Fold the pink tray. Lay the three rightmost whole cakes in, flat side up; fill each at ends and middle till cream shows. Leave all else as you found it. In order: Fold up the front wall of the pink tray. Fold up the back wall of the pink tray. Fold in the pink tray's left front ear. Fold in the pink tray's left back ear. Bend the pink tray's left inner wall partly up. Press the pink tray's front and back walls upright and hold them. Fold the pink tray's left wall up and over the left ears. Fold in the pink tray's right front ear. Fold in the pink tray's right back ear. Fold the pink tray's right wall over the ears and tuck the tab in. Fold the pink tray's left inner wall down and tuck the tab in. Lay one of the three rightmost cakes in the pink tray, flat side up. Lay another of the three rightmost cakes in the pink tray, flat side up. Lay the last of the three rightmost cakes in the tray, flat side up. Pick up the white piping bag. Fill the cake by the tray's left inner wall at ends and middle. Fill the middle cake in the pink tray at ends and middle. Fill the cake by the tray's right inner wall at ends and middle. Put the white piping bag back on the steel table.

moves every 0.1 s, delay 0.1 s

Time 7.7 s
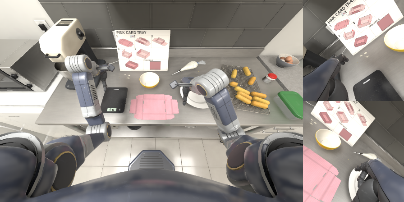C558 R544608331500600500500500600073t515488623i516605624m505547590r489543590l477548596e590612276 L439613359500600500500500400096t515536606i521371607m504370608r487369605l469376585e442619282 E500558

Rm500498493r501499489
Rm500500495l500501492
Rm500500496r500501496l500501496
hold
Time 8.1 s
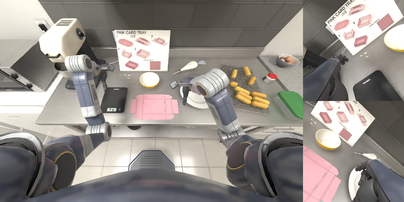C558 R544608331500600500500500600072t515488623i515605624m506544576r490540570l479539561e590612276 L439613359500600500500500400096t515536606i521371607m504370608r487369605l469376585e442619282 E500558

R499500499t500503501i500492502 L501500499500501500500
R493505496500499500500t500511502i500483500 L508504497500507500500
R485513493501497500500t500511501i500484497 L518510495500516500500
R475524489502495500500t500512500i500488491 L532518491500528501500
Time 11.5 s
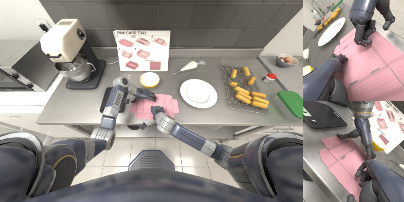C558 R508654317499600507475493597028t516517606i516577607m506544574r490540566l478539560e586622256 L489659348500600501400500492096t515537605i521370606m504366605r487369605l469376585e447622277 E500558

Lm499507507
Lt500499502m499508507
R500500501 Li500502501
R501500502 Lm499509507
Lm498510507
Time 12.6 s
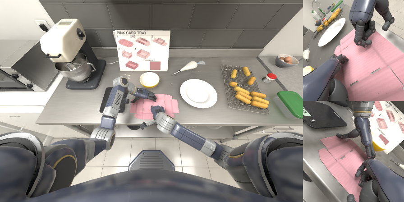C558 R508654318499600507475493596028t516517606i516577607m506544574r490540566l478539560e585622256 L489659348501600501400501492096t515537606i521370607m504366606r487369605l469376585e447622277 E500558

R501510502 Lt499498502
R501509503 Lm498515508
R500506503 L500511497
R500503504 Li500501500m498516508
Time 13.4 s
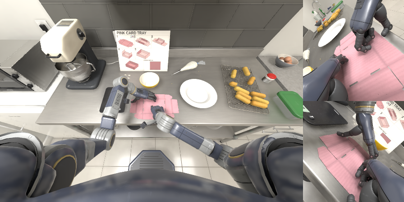C558 R508658320498600507475493596028t516517606i516577607m506544574r490540566l478539560e586622257 L489659348501600502400501492096t515537606i520371607m503367607r487369605l469376585e447622277 E500558

R502499506514501503500 L499512497m500518509
R502498506515501504500t500503499 Li501500500m501518509
R501498505513500503500t499504499 L499512497t502497503
R500497505509500502500 Lm502518509
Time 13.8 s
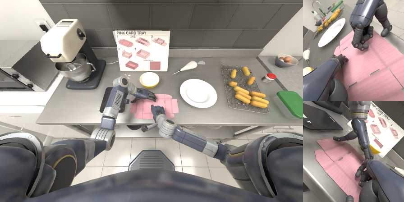C558 R508656322494597522476477594030t517514607i516577607m506544574r490540566l478539560e591619257 L489659349501600502400501492096t513537606i521371607m502368607r487369605l469376585e447623277 E500558

R500496506t498505498 Lt503497503m503518509
R500494507t498506498 L498512496i500499500
R500492507t498506497 Lm504519509
R500491508t498506497
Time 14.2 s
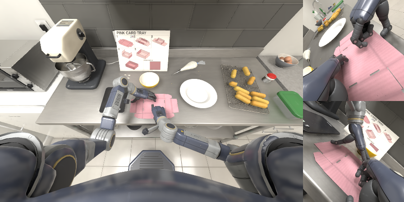C558 R508655322492595529476470592030t517515608i516577607m506544574r490540566l478539560e593618257 L489658348501600502400501491096t514536606i521371607m500369607r487369605l469376585e447623276 E500558

R500492510500500500500t498507497 Lt504497502m505519509
R500493511497500499500e491506497 Lm506518509
R500495510494500498500t499504498 Lm506517509
R500496512491500497500 Lm506516509
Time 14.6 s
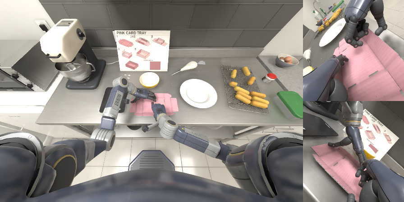C558 R508651324493596527476472593026t516519606i516577607m506544574r490540566l478539560e591619256 L489658348501600502400502491096t515536606i521370607m501371608r487369605l469376585e447623276 E500558

R500497513488500496500t499502499 Lm506515508
R500500512485500496500e465513503
R501503508484500496500t499499500e473507514 Lt503499501m504513507
R500503500484500496500e484501521
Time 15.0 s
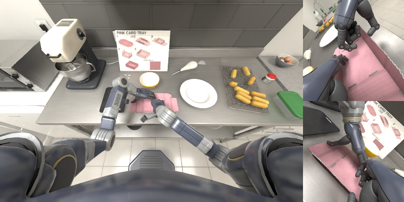C558 R508649328497600510475490596024t516521605i516577607m506544574r490540566l478539560e579625257 L489658348502600502400502491096t515535607i521370607m506373609r487369605l469376585e447623276 E500558

R500503488485500496500t500498501 Lm501511507
R500502483489500497500 Lt502500501
R501500488494500498500t500498501 Lm500510507
Lt501500500m500509507
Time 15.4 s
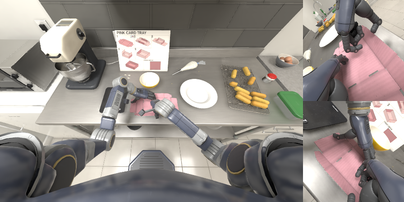C558 R508651324502599490475511596025t515519606i516577607m506544574r490540566l478539560e574625263 L489658348502600502400502492096t516536607i521370607m508373609r487369605l469376585e447623276 E500558

Rt501499500 Lm499508507
Rt501499500
R501497502502500503500t500494506i499506508 Lm498507506
R503489507506499509500t499490514i499513518 Lm498507506
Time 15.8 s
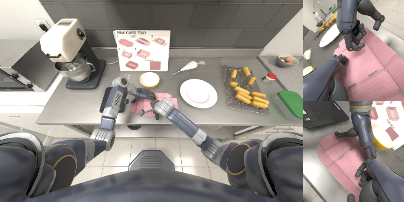C558 R508650322504599486475514596027t516518606i516577607m506544574r490540566l478539560e574625263 L489658348502600502400502492096t516536606i521370607m507372609r487369605l469376585e447623276 E500558

R506486509509498512500t498487516i499509515e500506467 Lt501500500m497506506
R507492504509500511500t500492511e505503468
R505499500507501509500i500501502e517497480 Lt501500500m497505505
R505502498505501507500e530491491 Lt500500501
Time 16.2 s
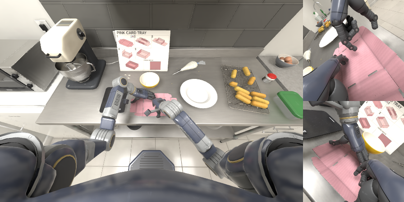C558 R510646325489599498473499596046t515504623i515588624m506544574r490540566l478539560e575626252 L489658348502600502400502492096t516536606i521370607m506372609r487369605l469376585e447623276 E500558

R507504497505501508500t500499500e539484497 Lt500500501m497505505
R510506497507501511500e549477494 Lt501500500
R513507497510501514500t499499500 Lt500500499m497504505
R513507497511502516500 Lm497504504
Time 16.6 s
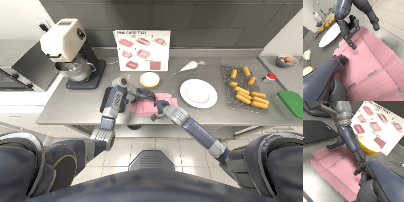C558 R511647324478597506475489596047t516504624i515590625m506544574r490540566l478539560e592620249 L489658348502600502400502492096t516537606i521370607m505372609r487369605l469376585e447623276 E500558

R511506498510501515500e525481476 Lm497503504
R506505500506500509500e516487491 Lt500500501m497503504
R502504504e507494503 Lm497503504
R500501508500500501500e502499508
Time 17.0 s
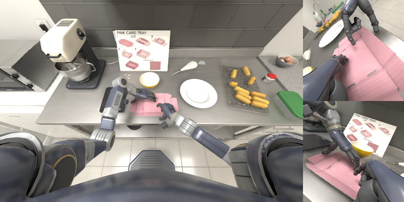C558 R515650324458588521481469593048t515503624i515590626m506544574r490540566l478539560e604611240 L489658348502600502400502492096t515537605i521370607m503369608r487369605l469376585e447623276 E500558

R500500509 Lt500499500
R500497508
R500494507 Lm498506505
R500492508 Lm499506505
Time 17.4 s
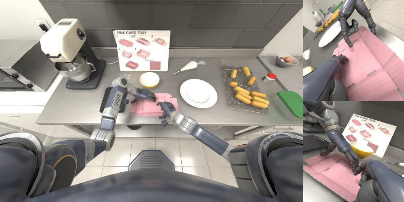C558 R515649327457588521482469593048t515503624i515590626m506544574r490540566l478539560e604611243 L489658348502600502400502492096t515537605i521370607m503369608r487369605l469376585e447623276 E500558

R500491509
R500491511
R500492514
R500494516 Lm499507505
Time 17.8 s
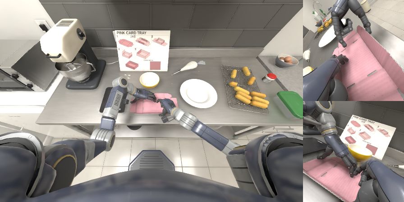C558 R515646331458588521482469593050t515502624i515590626m506544574r490540566l478539560e605611248 L489658348502600502400502492096t515537605i521370607m504369608r487369605l469376585e447623276 E500558

R501496518t500503501
R501500518t501505501
R500503517t500506501
R500506515t500507500
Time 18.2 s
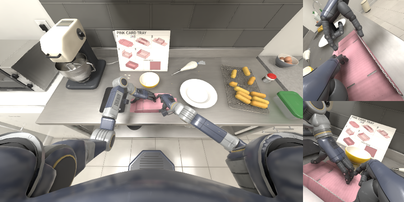C558 R515644338457588521482469593052t516499624i515590626m506544574r490540566l478539560e604610255 L489658348502600502400502492096t515537605i521370607m504369607r487369605l469376585e447623276 E500558

R500508513t499507500
R500508510t499508500
R500508508 Lm500508506
R501508506t499510501
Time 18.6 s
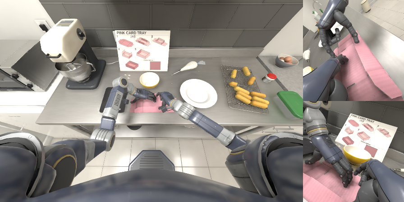C558 R515646343457588521482469593052t516499624i515590626m506544574r490540566l478539560e603611259 L489658348502600502400502492096t515537605i521370607m503369607r487369605l469376585e447623276 E500558

R501506503t498511501
R500496497t497512501
R500485492t496513501 Lt501500500
R500478490
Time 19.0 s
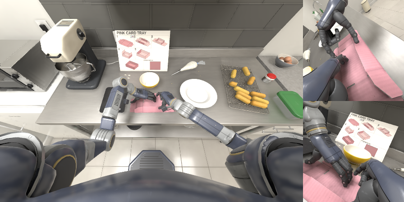C558 R515646343458588520481470594049t517502624i515590626m506544574r490540566l478539560e604610260 L489658348502600502400502492096t515537605i521370607m504369607r487369605l469376585e447623276 E500558

R501479489t498505500 L500512497498500506500
R500488493t499500500 Lm499509506
R500496498t501494500 Lt499500500
Rt502492500 Lm499509507
